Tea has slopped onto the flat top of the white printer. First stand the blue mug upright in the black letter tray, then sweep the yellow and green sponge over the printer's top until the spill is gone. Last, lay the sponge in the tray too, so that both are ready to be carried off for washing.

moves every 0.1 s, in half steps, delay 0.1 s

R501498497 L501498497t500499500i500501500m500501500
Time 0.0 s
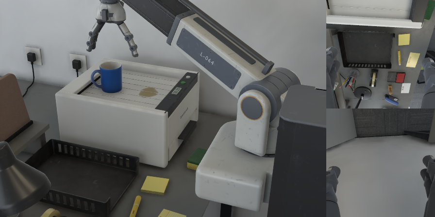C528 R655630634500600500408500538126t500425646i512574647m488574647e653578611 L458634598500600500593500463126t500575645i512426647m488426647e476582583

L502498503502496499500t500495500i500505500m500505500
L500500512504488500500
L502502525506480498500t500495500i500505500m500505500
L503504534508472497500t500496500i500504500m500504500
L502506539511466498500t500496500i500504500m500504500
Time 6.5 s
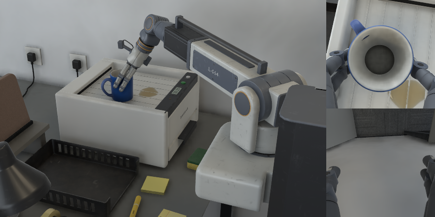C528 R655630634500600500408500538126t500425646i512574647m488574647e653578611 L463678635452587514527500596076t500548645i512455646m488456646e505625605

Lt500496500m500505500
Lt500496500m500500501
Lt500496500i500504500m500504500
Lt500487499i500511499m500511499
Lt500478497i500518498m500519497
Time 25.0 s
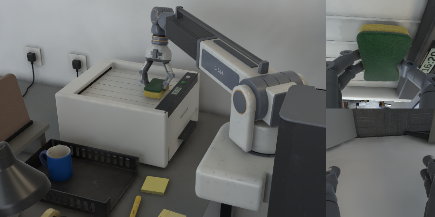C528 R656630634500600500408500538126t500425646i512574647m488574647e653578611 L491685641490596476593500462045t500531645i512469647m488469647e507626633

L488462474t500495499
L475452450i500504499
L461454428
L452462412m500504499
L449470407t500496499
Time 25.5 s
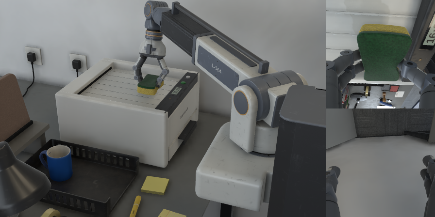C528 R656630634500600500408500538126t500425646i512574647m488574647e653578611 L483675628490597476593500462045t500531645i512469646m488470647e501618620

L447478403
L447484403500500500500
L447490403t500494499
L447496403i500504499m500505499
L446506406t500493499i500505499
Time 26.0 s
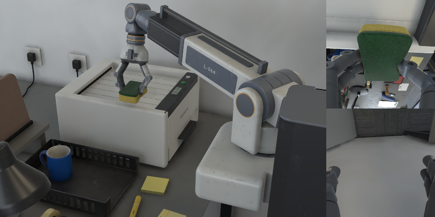C528 R655630634500600500408500538126t500425646i512574647m488574647e653578611 L469672603491597476593500462045t500532645i512469646m488470646e490616598

L446520409
L451544417t500494499i500504500
L456564428t500495499m500504500
L461578440i500503500
L464584445t500496500m500503500
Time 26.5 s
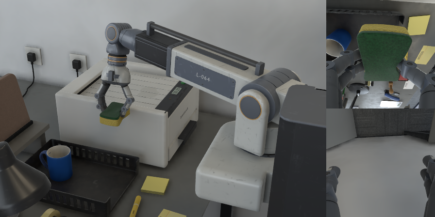C528 R655630634500600500408500538126t500425646i512574647m488574647e653578611 L456685584491597476593500463045t500531645i512469647m488470647e480627581

L466586448t500497499i500503499
L466588448i500502499m500503499
L467588450t500497499
L470590453t500496499
L471592455t500493499i500506499m500506499
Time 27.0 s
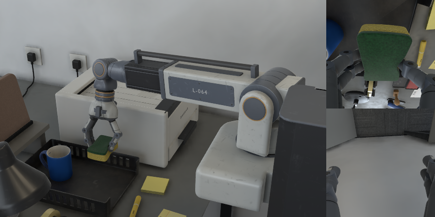C528 R655630634500600500408500538126t500425646i512574647m488574647e653578611 L447709571491597476593499462047t500533645i512468646m488469647e473646571

L473592458t500492499
L478588466t500491499
L485580476
L491562487t500495499
L497542492t500496499i500504499m500504499
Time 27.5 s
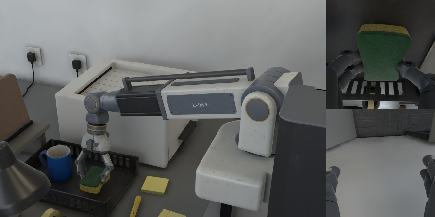C528 R655630634500600500408500538126t500425646i512574647m488574647e653578611 L442732564491597476593500463043t500530646i512469646m488470647e468664566

L501520497t500497500i500503500m500503500
Lt500498500
Li500502500m500502500
hold
Lt500498500i500502500
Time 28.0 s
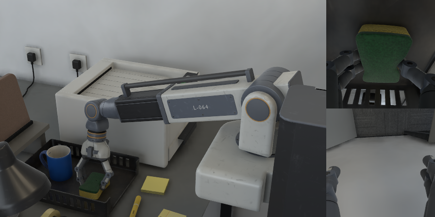C528 R655630634500600500408500538126t500425646i512574647m488574647e653578611 L442734563490597476593500462046t500532646i512469647m488469647e468667566

Lt500502500i500497500m500498500
Lt500512500i500489500m500488500
Lt500517500i500483500m500483500
Lt500516499i500484499m500484499
Li500490499
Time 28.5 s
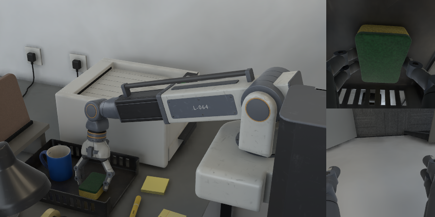C528 R655630634500600500408500538126t500425646i512574647m488574647e653578611 L442735563490597476593500462076t500548646i512454647m488454647e468667566

Lt500504499m500495499
Li500499500m500499500
L502494499
L502478499
L502456499
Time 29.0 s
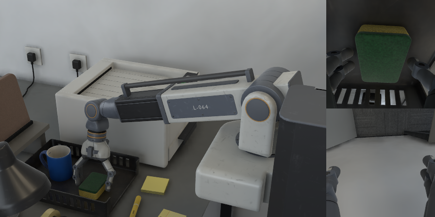C528 R655630634500600500408500538126t500425646i512574647m488574647e653578611 L442733563490597476593500462084t500551645i512450646m488450646e468666565

L503430498
L508412495
L518404491
L527402487
L537406483
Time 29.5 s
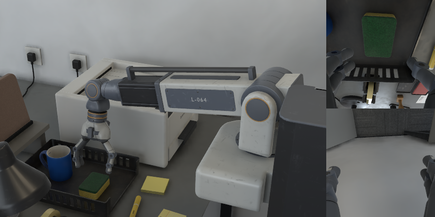C528 R655630634500600500408501538126t500425646i512574647m488574647e653578611 L445712562490597476593500462084t500551645i512450646m488450647e472648563

L540416481
L535434484
L524454489
L513476494
hold
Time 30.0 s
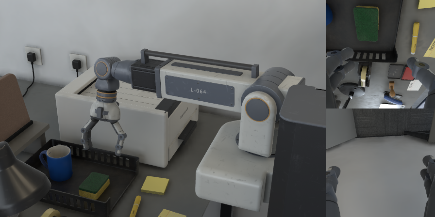C528 R655630634500600500408500538126t500425646i512574647m488574647e653578611 L452697559490597476593500462084t500551645i512450646m488450647e479636560

hold
hold
L501498497
hold
hold
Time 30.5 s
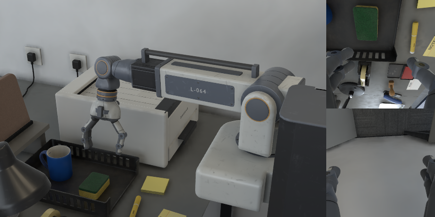C528 R655630634500600500408500538126t500425646i512574647m488574647e653578611 L452697559490597476593500462084t500551645i512450646m488450647e479636560

hold
hold
hold
hold
hold
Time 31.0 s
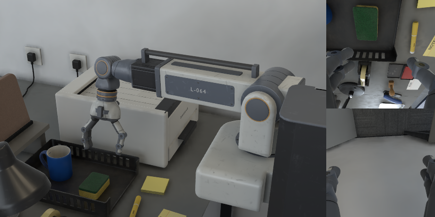C528 R655630634500600500408500538126t500425646i512574647m488574647e653578611 L452697559490597476593500462084t500551645i512450646m488450647e479636560

hold
hold
hold
hold
hold
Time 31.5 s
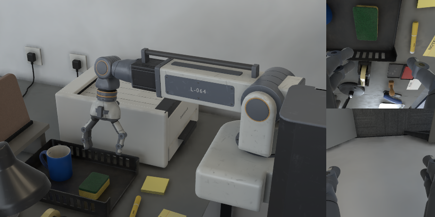C528 R655630634500600500408500538126t500425646i512574647m488574647e653578611 L452697559490597476593500462084t500551645i512450646m488450647e479636560

done
